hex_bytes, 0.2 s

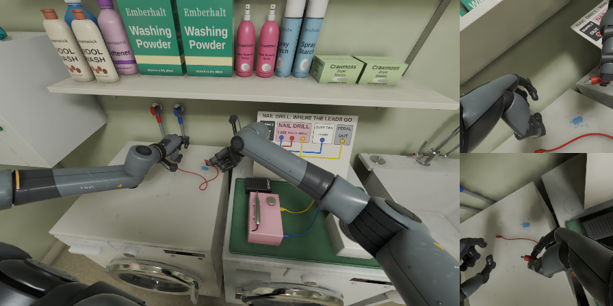R -71 467 464, -89 42 -18, 28 81 51, 0, tips 21 40 124, 25 62 123, 6 44 75, -13 41 67. L -192 468 537, 15 88 45, -23 48 -85, 15, tips 17 -25 108, 26 -68 109, 6 -44 75, -13 -40 66. Base. Camera 629, 0 66 75, 100 0 0

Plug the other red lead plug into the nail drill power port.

800800800800800800FFF8008008008008008008008008008008008006298059676717D47A4D7A800800800800800800800800800800800800800800800
